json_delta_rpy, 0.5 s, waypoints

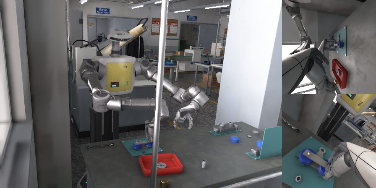R 570 -42 50, 0 -1 -100, -97 24 0, 3, tips 17 37 123, 19 66 124, 7 47 80, -11 44 71. L 698 103 153, 56 -53 -64, 66 75 -4, 43, tips 12 -10 134, 16 -91 135, 7 -47 80, -11 -43 71. Camera 1575 -855 678, -78 57 -25, 58 81 4

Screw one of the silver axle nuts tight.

{"right": {"position": {"x": -1.2, "y": 0.1, "z": -0.3}, "rotation": {"roll": -0.1, "pitch": 0.1, "yaw": -8.4}, "grip": 0.00, "thumb": {"thumb_x": 1.4, "thumb_y": 8.7, "thumb_z": -2.5}, "index": {"index_x": 1.1, "index_y": -7.6, "index_z": -2.4}, "middle": {"middle_x": 0.0, "middle_y": 0.0, "middle_z": -3.0}, "ring": {"ring_x": 0.0, "ring_y": 0.0, "ring_z": -2.0}}, "left": {"position": {"x": 0.1, "y": -0.3, "z": 0.0}, "thumb": {"thumb_x": 0.1, "thumb_y": 0.8, "thumb_z": -0.4}, "index": {"index_x": 0.0, "index_y": -0.5, "index_z": -0.1}, "middle": {"middle_x": 0.0, "middle_y": 0.0, "middle_z": 0.1}, "ring": {"ring_x": 0.0, "ring_y": -0.1, "ring_z": -0.3}}}
